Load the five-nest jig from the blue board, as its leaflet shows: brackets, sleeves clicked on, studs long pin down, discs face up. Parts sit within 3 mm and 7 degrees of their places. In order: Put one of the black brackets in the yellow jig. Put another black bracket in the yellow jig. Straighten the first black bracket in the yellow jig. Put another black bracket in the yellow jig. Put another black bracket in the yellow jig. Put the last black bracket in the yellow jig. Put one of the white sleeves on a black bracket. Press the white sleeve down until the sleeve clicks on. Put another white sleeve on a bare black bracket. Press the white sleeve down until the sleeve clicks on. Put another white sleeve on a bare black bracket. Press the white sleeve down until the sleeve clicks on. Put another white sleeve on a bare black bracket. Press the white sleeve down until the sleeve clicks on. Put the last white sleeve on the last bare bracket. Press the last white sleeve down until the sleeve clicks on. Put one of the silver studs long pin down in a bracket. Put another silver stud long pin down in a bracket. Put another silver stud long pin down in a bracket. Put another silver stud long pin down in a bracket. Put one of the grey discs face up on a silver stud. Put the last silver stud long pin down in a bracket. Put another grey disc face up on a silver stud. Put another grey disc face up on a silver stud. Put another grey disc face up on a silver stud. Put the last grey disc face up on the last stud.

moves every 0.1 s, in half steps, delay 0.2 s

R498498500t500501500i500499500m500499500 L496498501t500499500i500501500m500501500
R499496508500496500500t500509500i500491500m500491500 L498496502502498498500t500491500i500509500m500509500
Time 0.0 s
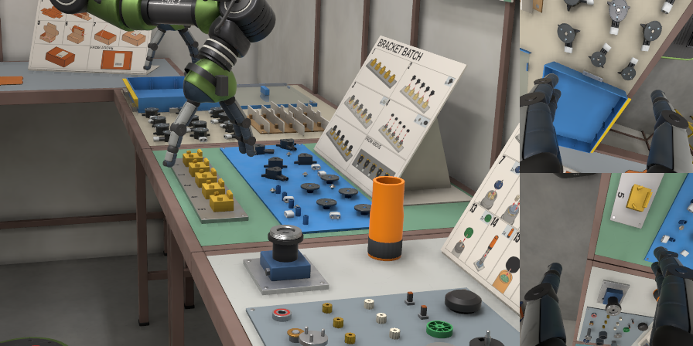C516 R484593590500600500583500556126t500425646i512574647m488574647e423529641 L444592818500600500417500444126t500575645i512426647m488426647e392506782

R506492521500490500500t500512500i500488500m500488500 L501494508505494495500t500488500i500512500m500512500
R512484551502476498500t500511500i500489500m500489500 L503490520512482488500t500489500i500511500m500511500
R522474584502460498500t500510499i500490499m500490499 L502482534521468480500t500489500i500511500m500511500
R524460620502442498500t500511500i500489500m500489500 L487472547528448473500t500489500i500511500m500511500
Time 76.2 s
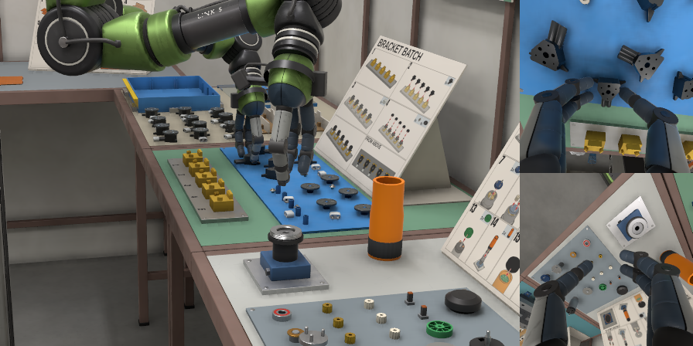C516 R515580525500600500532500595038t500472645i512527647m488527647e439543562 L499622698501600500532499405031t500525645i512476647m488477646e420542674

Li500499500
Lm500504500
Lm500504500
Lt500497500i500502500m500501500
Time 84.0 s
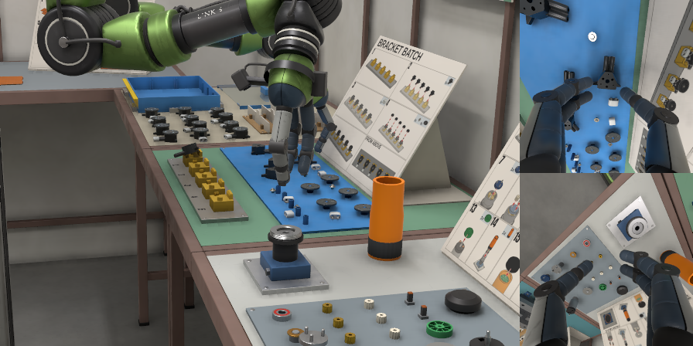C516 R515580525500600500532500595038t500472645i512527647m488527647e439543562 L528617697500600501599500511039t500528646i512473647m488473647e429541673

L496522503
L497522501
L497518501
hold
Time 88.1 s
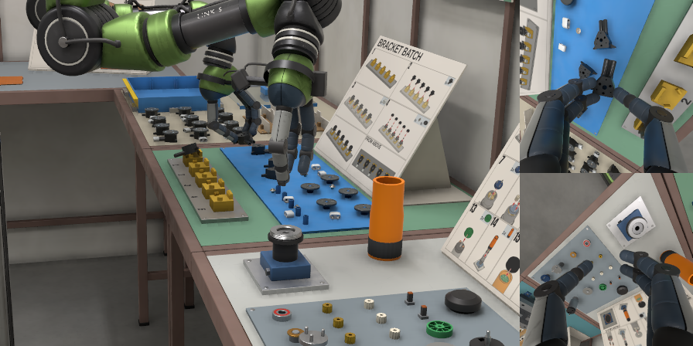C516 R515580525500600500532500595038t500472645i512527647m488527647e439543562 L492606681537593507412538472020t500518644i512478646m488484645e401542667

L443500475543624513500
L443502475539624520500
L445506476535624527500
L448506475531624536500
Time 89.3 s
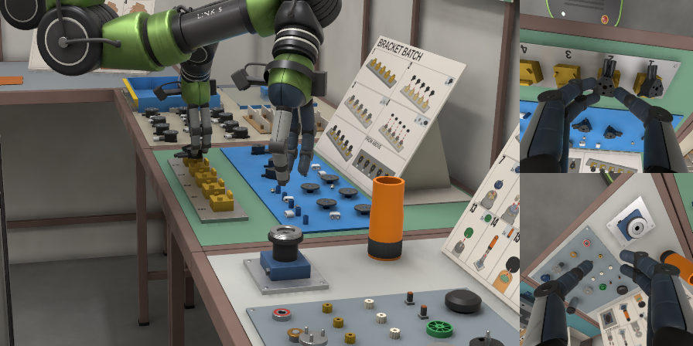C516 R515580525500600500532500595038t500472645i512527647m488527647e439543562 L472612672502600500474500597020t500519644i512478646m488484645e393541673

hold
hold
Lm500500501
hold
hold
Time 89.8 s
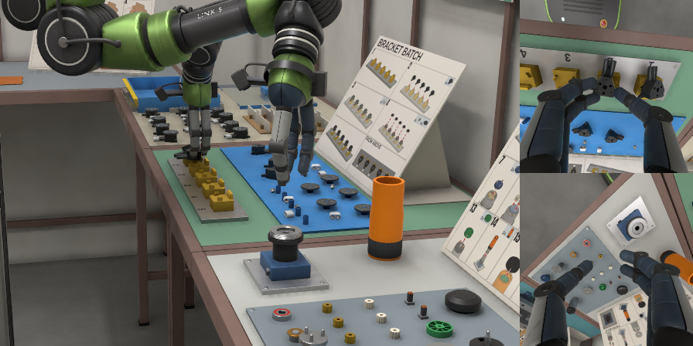C516 R515580525500600500532500595038t500472645i512527647m488527647e439543562 L472612671501600500474500597020t500519644i512478646m488484645e393541673

L499484502
L501470503
L512458511
L528456524500498500500
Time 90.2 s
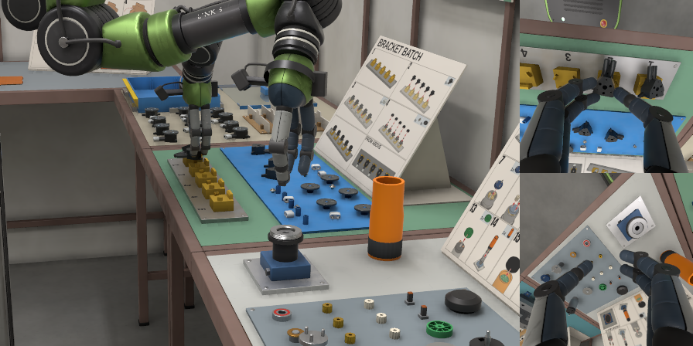C516 R515580525500600500532500595038t500472645i512527647m488527647e439543562 L472610672501600500474500597020t500519644i512478646m488484646e393541673

L556472545500494500500
L583494565500492500500
L603516580500490500500
L608532587502490501500
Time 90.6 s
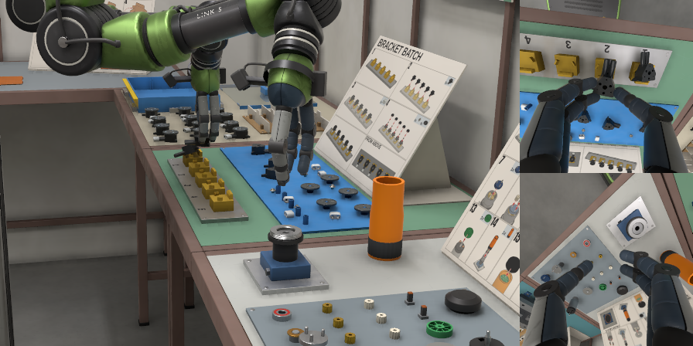C516 R515580525500600500532500595038t500472645i512527647m488527647e439543562 L480605677501600499472501596020t500519644i512478646m488484646e399542670

L596550576502492501500
L574564561502494501500
L545564539501496498500
L521550520
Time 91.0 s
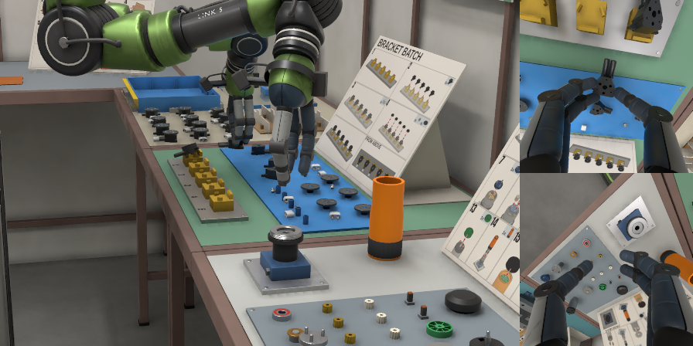C516 R515580525500600500532500595038t500472645i512527647m488527647e439543562 L496612689499600499468500595020t500519644i512478646m488484646e416543669

L507530508
Li500515494m500501499
hold
L498502499
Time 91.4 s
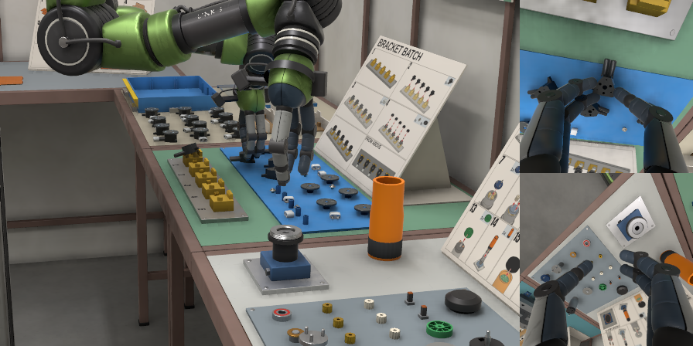C516 R515580525500600500532500595038t500472645i512527647m488527647e439543562 L499619692500600500467500594020t500519644i512478646m488484646e421542669

hold
hold
Lm500499500
hold
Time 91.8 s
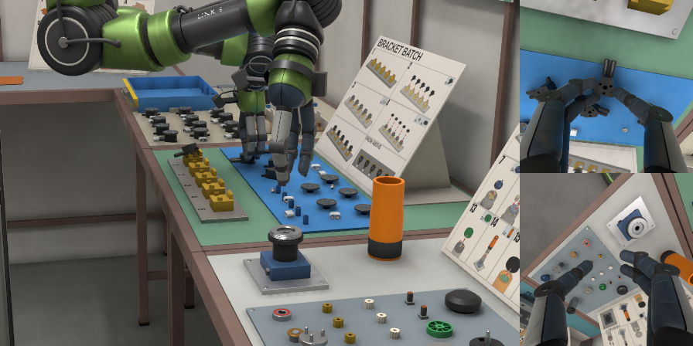C516 R515580525500600500532500595038t500472645i512527647m488527647e439543562 L499619692500600500467500594020t500519644i512479646m488484645e421542669

L497500501
L497504501502500501500
L497508501
L499512502
L499512502
Lt500494498i500512496m500498501
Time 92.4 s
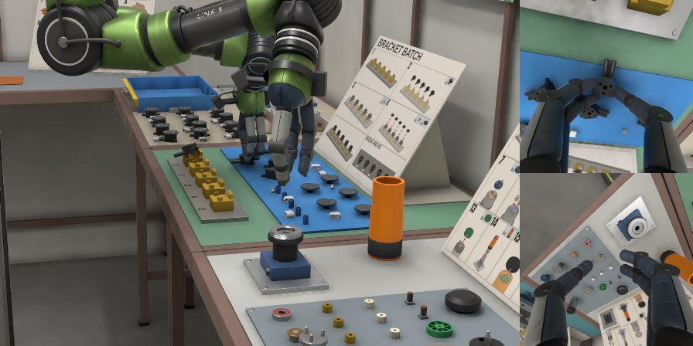C516 R515580525500600500532500595038t500472645i512527647m488527647e439543562 L498620692500600500467500594020t500519644i512479646m488484645e421542669

L498504499t500495499i500511497m500497502
hold
hold
Lm500498500
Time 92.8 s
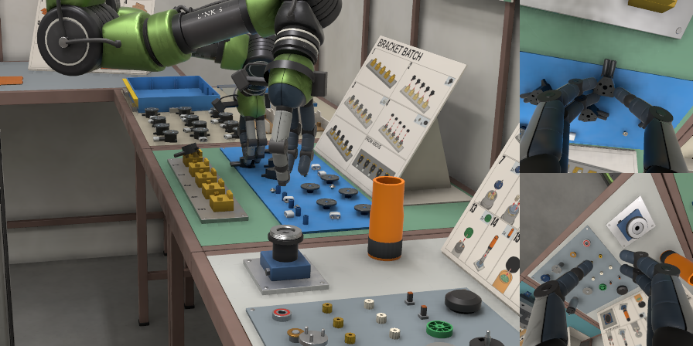C516 R515580525500600500532500595038t500472645i512527647m488527647e439543562 L499621692500600501467499594021t500519645i512479646m488483646e422542669

L497500501
Lt500496499i500507498m500499500
Lt500499500i500502500m500500501
L497498501t500501500i500499500m500499500
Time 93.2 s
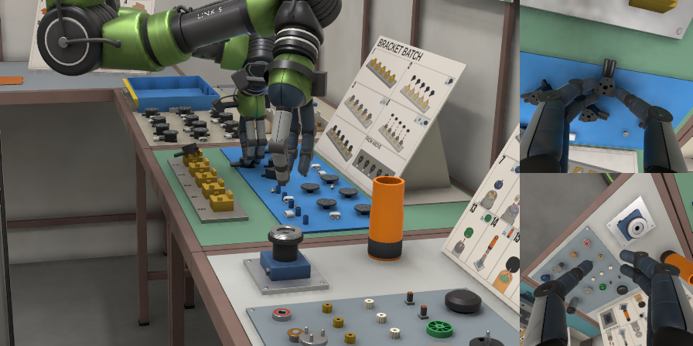C516 R515580525500600500532500595038t500472645i512527647m488527647e439543562 L499621692500600500467500594022t500520645i512479646m488483646e422542669

L497496501t500502500i500498500m500497500
Lt500504500i500497500m500495500
L498492499t500506500i500495500m500491501
L498480499t500506500i500494500m500491500
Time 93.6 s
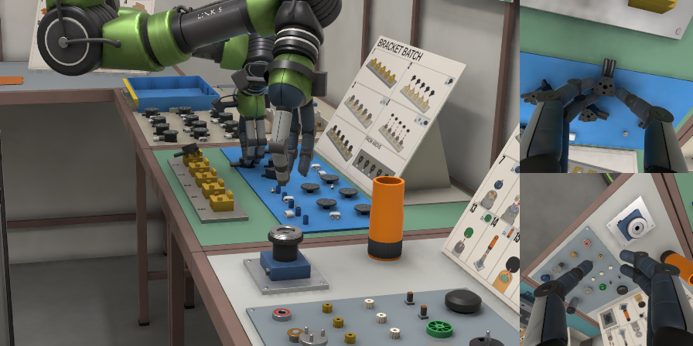C516 R515580525500600500532500595038t500472645i512527647m488527647e439543562 L499621692500600500467500594027t500522645i512476646m488481646e421542669

L498456499500502500500i500498500m500494500
L498436499500506500500
L495436497499510502500
L495452497497514501500
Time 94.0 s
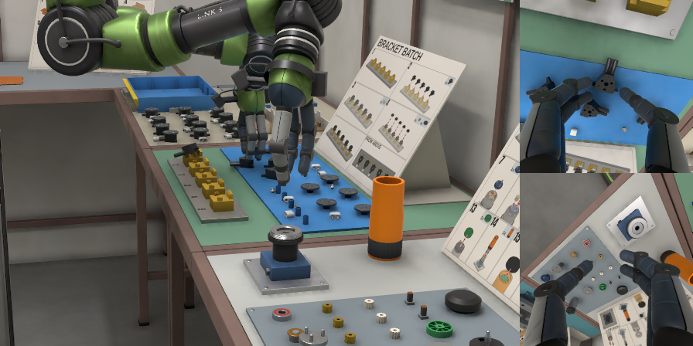C516 R515580525500600500532500595038t500472645i512527647m488527647e439543562 L498616692500600501468499595038t500528645i512472646m488473646e420543669

L493490496497516501500
L496522495498514499500
L496538498500510500500
L496534498
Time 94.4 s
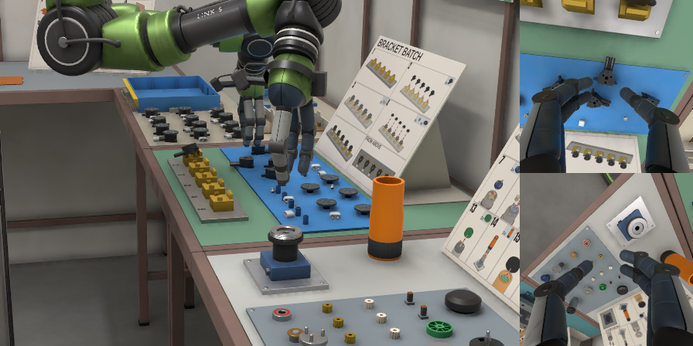C516 R515580525500600500532500595038t500472645i512527647m488527647e439543562 L498612691499600499475500597038t500528645i512473646m488473646e417543669

L498522499
hold
hold
hold
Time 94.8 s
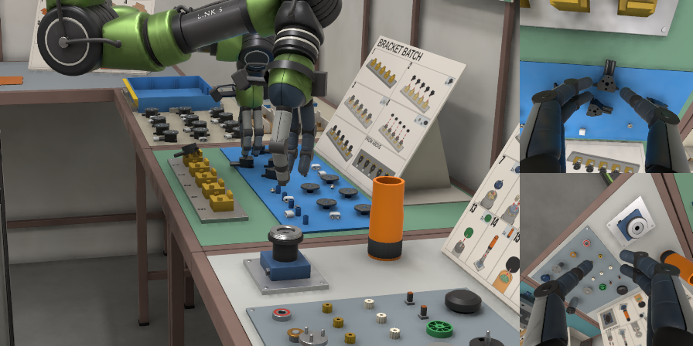C516 R515580525500600500532500595038t500472645i512527647m488527647e439543562 L498617691499600500477500597038t500528645i512473646m488473646e418543669

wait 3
L497500501500504500500
L497500501501508498500
L497504501501512498500
L497508501501514498500
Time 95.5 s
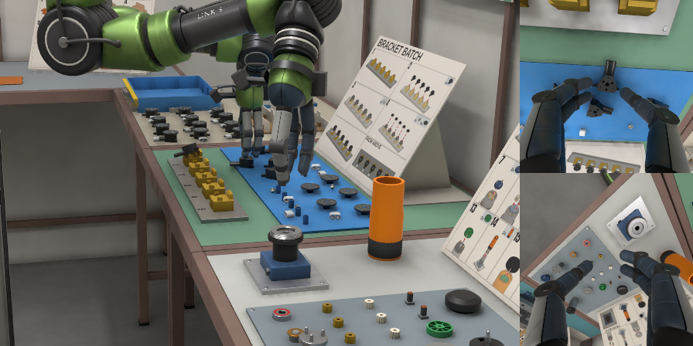C516 R515580525500600500532500595038t500472645i512527647m488527647e439543562 L498617691499600500479500598038t500528645i512473646m488473646e417543669

L499516502500512500500
L499522502500510500500
L499522502
L497516501
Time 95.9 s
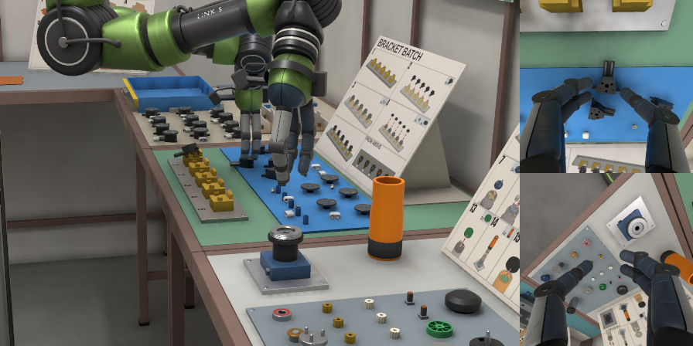C516 R515580525500600500532500595038t500472645i512527647m488527647e439543562 L498619691500600500486500599038t500528645i512473646m488473646e417543669

hold
L497504501
hold
hold
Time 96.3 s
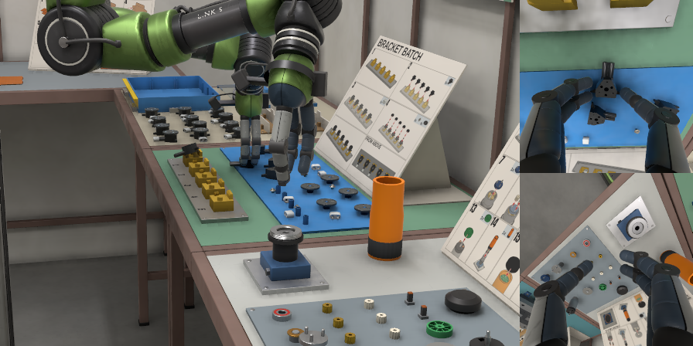C516 R515580525500600500532500595038t500472645i512527647m488527647e439543562 L498621691500600500487500599038t500528645i512473646m488473646e417543669

hold
Lt500497500i500504500m500504500
Lt500489500i500511500m500511500
Lt500497500i500502500m500502500
Lt500499500i500502500m500502500
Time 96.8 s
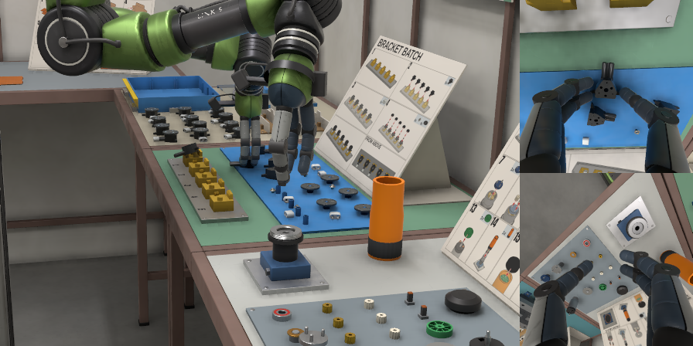C516 R515580525500600500532500595038t500472645i512527647m488527647e439543562 L498621692500600500487500599031t500525645i512476646m488476646e417543669

Lt500499500i500502500
Lt500494499i500505499m500505499
Lt500489497i500508498m500509498
Lt500487495i500509497m500512497
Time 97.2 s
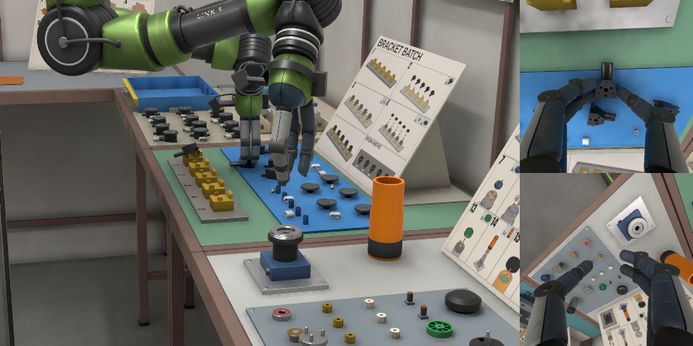C516 R515580525500600500532500595038t500472645i512527647m488527647e439543562 L498621692500600500487500599026t500522645i512480646m488477647e417543669

L498496499t500488496
L498488499m500512496
L496474498t500491497i500507498m500511497
L488452492498498499500t500493498i500505498m500510497
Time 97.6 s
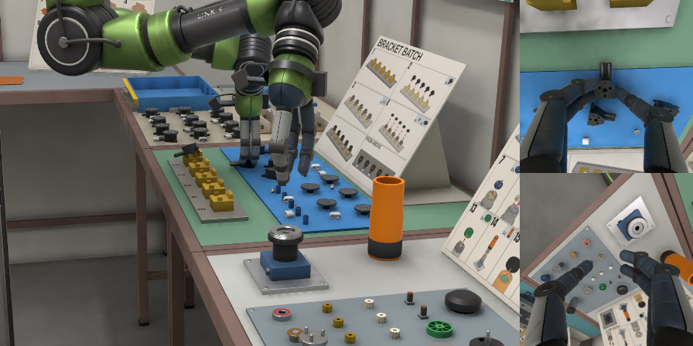C516 R515580525500600500532500595038t500472645i512527647m488527647e439543562 L498621691500600500487500599023t500520645i512482646m488478647e417543669

L477434484498496499500i500505499
L452436466500492500500
L432448449500490500500
L409468433500486500500t500490497i500507498m500511497
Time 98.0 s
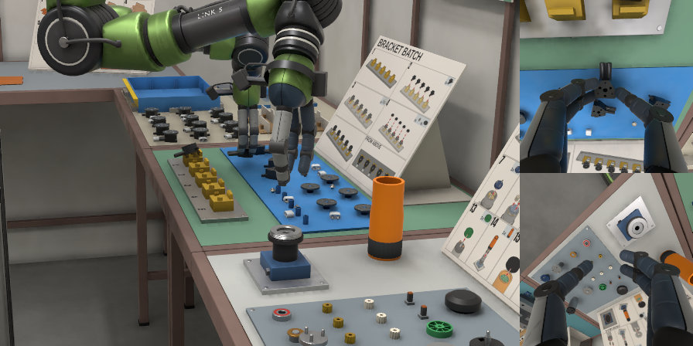C516 R515580525500600500532500595038t500472645i512527647m488527647e439543562 L495612689500600500485500599024t500521645i512482646m488478647e412543669

L398484423500486500500t500489496i500508497
L402496427500486500500m500512496
L418502440500488500500
L444510460
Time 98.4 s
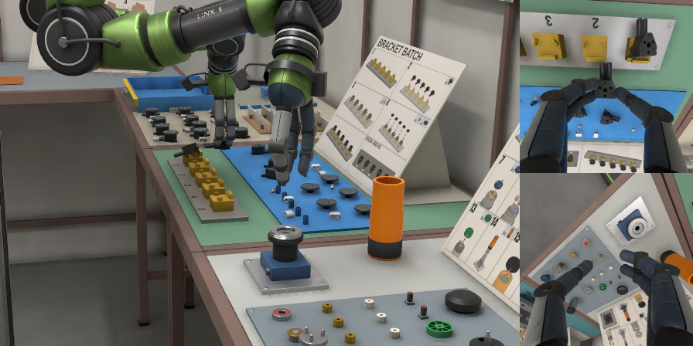C516 R515580525500600500532500595038t500472645i512527647m488527647e439543562 L480608678501600501478500597023t500520645i512482646m488478647e399542670

L465516475497494501500
L481514488t500491497i500506498m500510497
Lt500493498i500504499m500509498
hold
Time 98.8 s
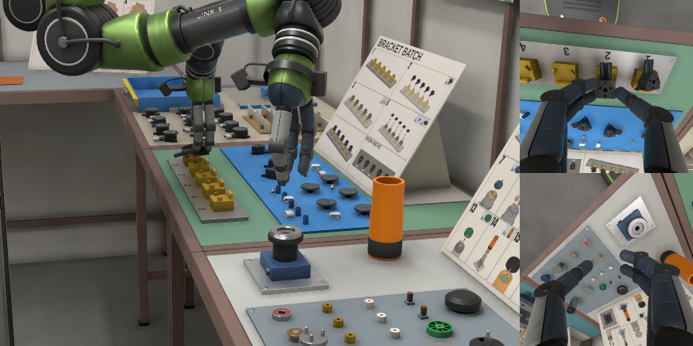C516 R515580525500600500532500595038t500472645i512527647m488527647e439543562 L473610673501600500474500596023t500520645i512482646m488478646e394541672

hold
hold
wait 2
L499500502498506499500
L498504504496516498500
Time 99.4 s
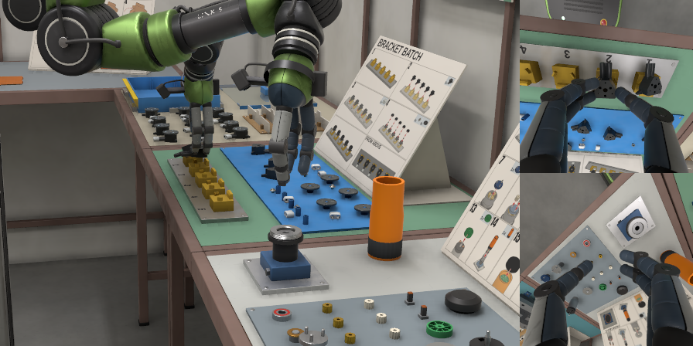C516 R515580525500600500532500595038t500472645i512527647m488527647e439543562 L473611672501600500474500596024t500521645i512482646m488478647e394541672

L497508505496520498500
L498510504
L497512501
L497514501
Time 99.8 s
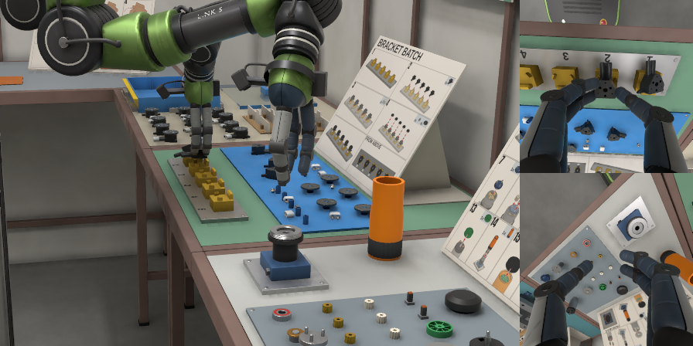C516 R515580525500600500532500595038t500472645i512527647m488527647e439543562 L473612673501600498482502598024t500521645i512482646m488478647e392541672

L497516501
L497516501
L498514499
L498514499
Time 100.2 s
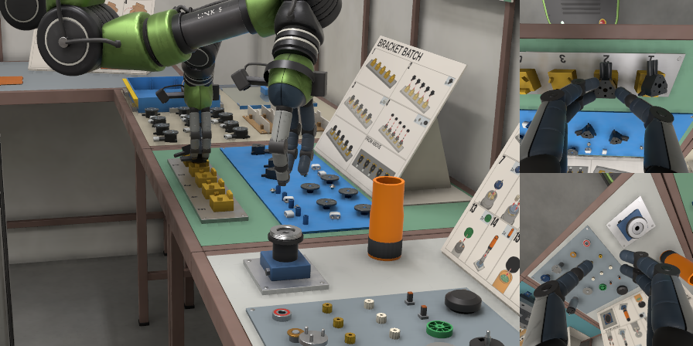C516 R515580525500600500532500595038t500472645i512527647m488527647e439543562 L473614673501600498483502598024t500521645i512482646m488478647e392541672

hold
hold
Lt500492498i500505498m500510497
Lt500491497i500506498m500511496
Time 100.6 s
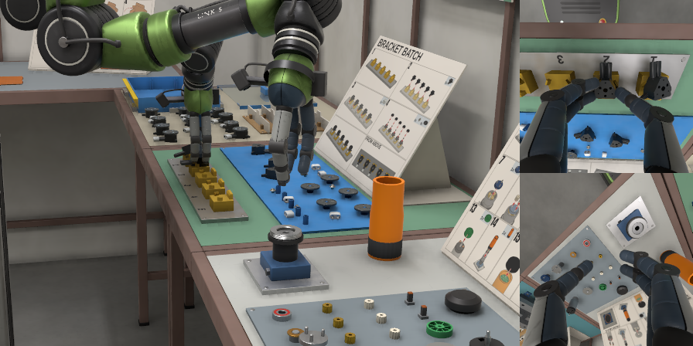C516 R515580525500600500532500595038t500472645i512527647m488527647e439543562 L473616673501600498483502598023t500521645i512482646m488479646e393541672

Lt500489497i500507498m500512496
hold
Lt500491497i500506498m500510497
Lt500497499i500502499m500504499
L499500502t500501500i500499500m500499500
L497496501500500496500t500502500i500498500m500498500
L499490502499498493500t500503500i500497500m500497500
L500472504499488484500t500504500i500496500m500496500
L504456509498476479500t500506500i500492500m500494500
L511454514494452472500m500496500
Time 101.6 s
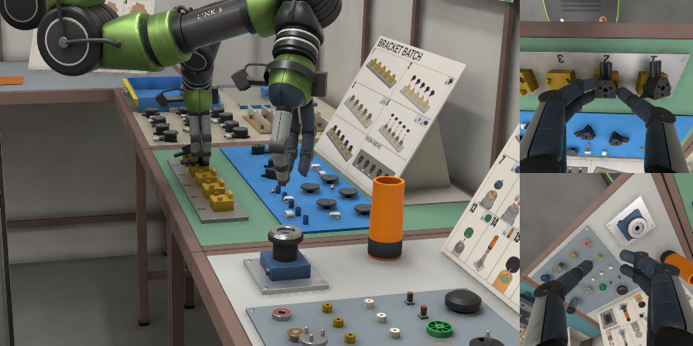C516 R515580525500600500532500595038t500472645i512527647m488527647e439543562 L473615673505600498481503598030t500524645i512479646m488475646e391541672

L518464523486428470500t500504500i500494500
L525478531477406470500i500497501
L529486535469390473500
L530490538462382478500
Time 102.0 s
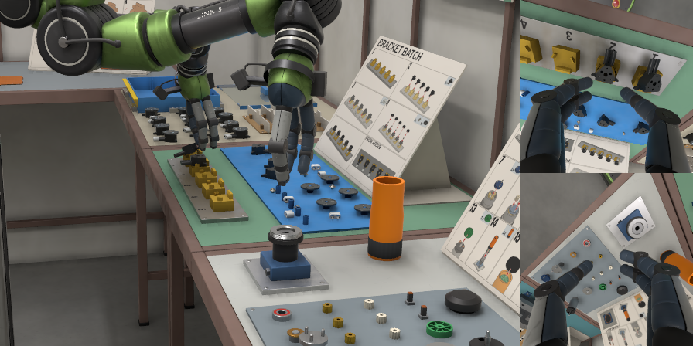C516 R515580525500600500532500595038t500472645i512527647m488527647e439543562 L476608676521598496451514586041t500530645i512472646m488471647e388540671

L525492538456380484500
L519494537452380489500
L513494536448382491500
L505494534445384494500
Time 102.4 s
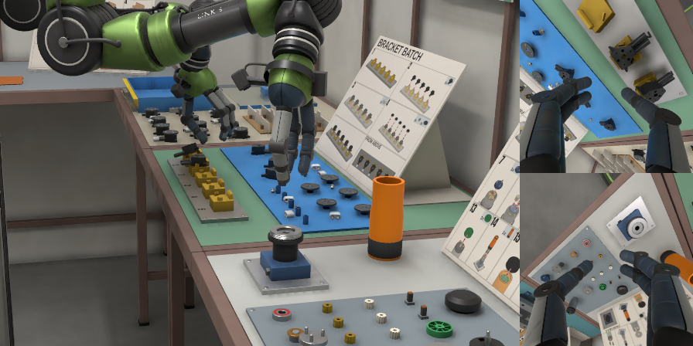C516 R515580525500600500532500595038t500472645i512527647m488527647e439543562 L481607682535593493413535534042t500530645i512471647m488471647e392541665

L498494530441386497500
L490494529438386497500
L482494527435388500500
L472496524434390502500
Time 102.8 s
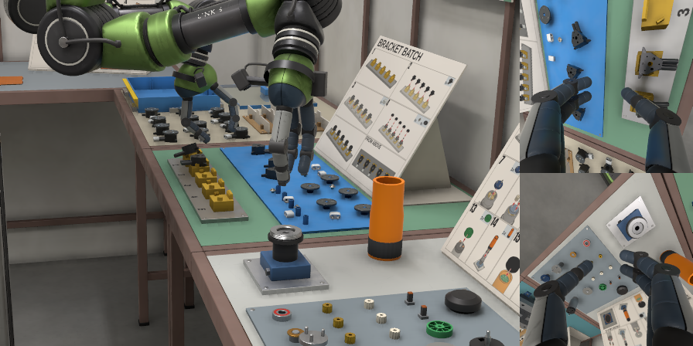C516 R515580525500600500532500595038t500472645i512527647m488527647e439543562 L482606687543590490414538464042t500530645i512471647m488471647e396541661

L467496521433392504500
L459496519431392507500
L452496516429392511500
L447498515428394517500
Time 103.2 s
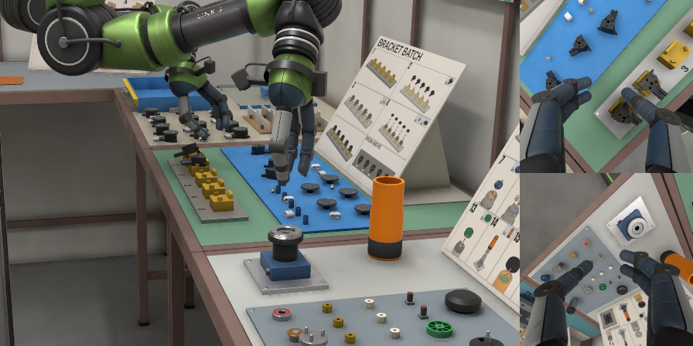C516 R515580525500600500532500595038t500472645i512527647m488527647e439543562 L477606690549586486453513413042t500530645i512471647m488471647e397541655

L445500515428396526500
L451506513431406547500
L459514510433420569500
L473518509446442569500
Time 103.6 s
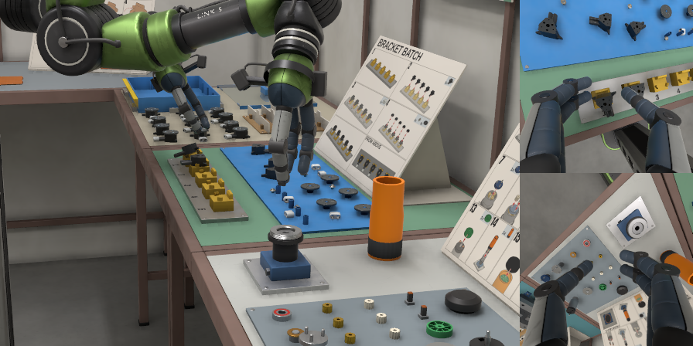C516 R515580525500600500532500595038t500472645i512527647m488527647e439543562 L469606693547586480510473404042t500530645i512471647m488471646e400540648

L484518505462462557500
L492514503478480534500
hold
L496502500
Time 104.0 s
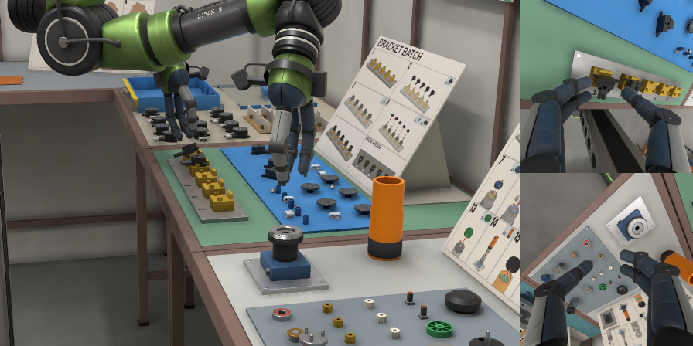C516 R515580525500600500532500595038t500472645i512527647m488527647e439543562 L465609694525591467545459420042t500530645i512471647m488471647e403541653

hold
hold
hold
hold
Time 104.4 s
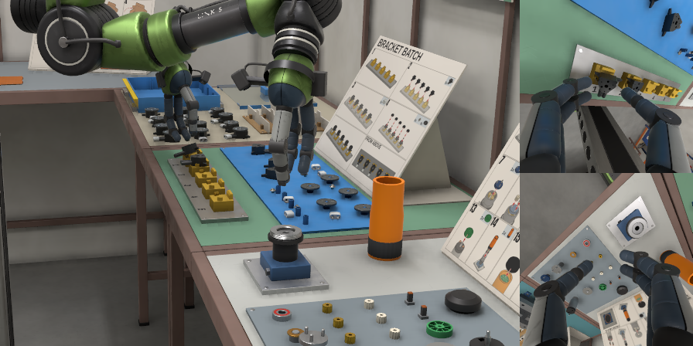C516 R515580525500600500532500595038t500472645i512527647m488527647e439543562 L465609693523591466547459422042t500530645i512471647m488471646e403541654

L499502497500502500500
L500506496503504499500
L501512494503508499500
L502518492504510497500
L503520490505512498500
L503520490505512498500
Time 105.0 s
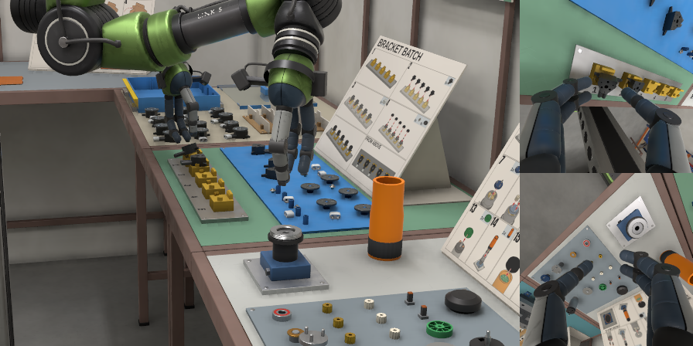C516 R515580525500600500532500595038t500472645i512527647m488527647e439543562 L465610693522592466544460420042t500530645i512471647m488471646e403542655

L504518493503512499500
L503514495503510499500
hold
hold
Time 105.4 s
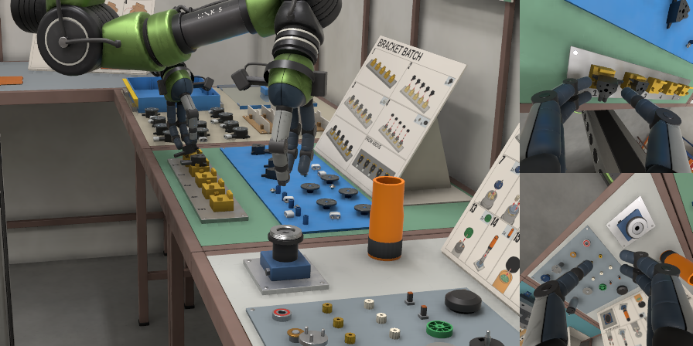C516 R515580525500600500532500595038t500472645i512527647m488527647e439543562 L466614691521592467539461416042t500530645i512471647m488471646e403542656

hold
hold
Lt500493501i500509500m500508500
Lt500489501i500512500m500512500
Lt500488500i500511500m500511500
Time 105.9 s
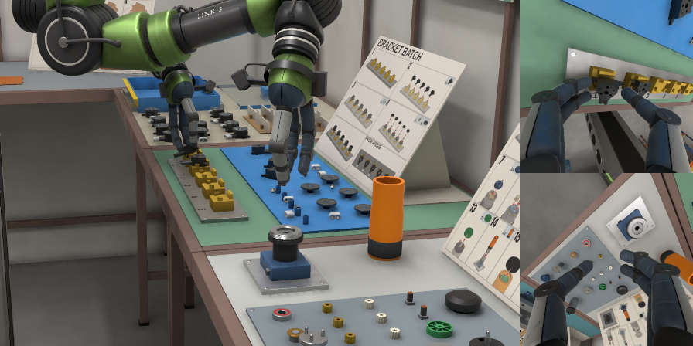C516 R515580525500600500532500595038t500472645i512527647m488527647e439543562 L466614691520592467537462415041t500530645i512471647m488471647e403542656

Lt500497499i500503499m500502499
Lt500494497i500506497m500503498
Lt500489495i500510496m500506497
Lt500488496i500511497m500507498
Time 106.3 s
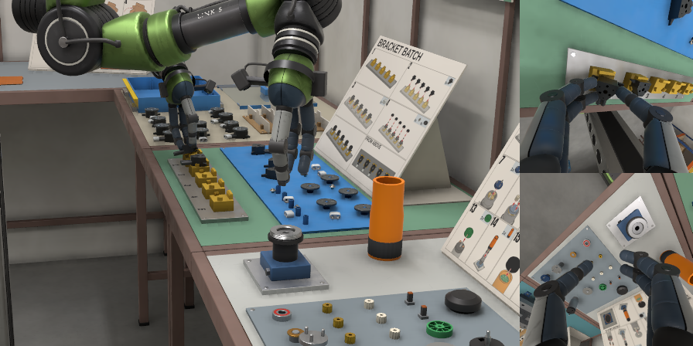C516 R515580525500600500532500595038t500472645i512527647m488527647e439543562 L466614691520592467537462415025t500522646i512479647m488481646e403542656

Li500512496m500507498
hold
hold
L498488499
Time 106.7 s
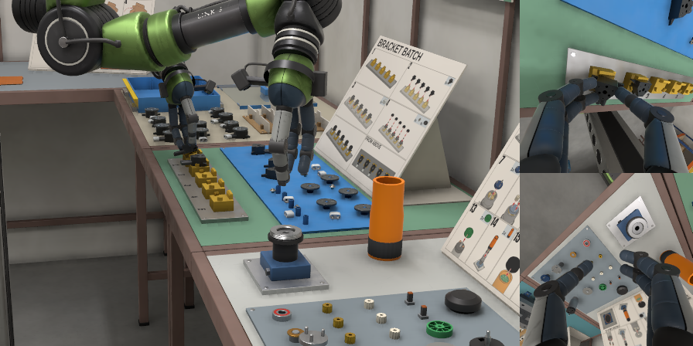C516 R515580525500600500532500595038t500472645i512527647m488527647e439543562 L466614691520592467537462415023t500521645i512479646m488482645e403542656

L498478499502500501500
L499468497506500505500
L501464498512500511500
L505472496523498516500
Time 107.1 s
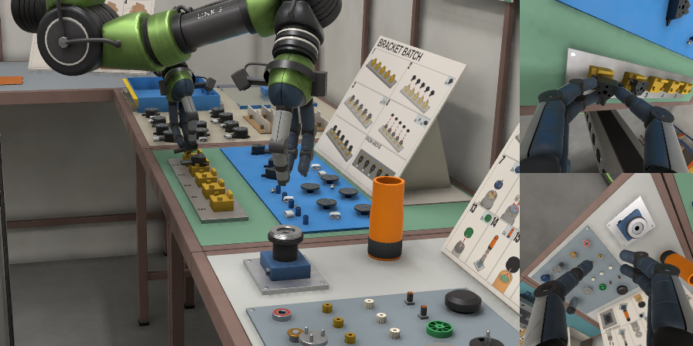C516 R515580525500600500532500595038t500472645i512527647m488527647e439543562 L466612691519593468537463415023t500521645i512479646m488482645e403542655

L507482495531498523500
L508492493537498528500
L508496493541498530500
L508502493538498526500
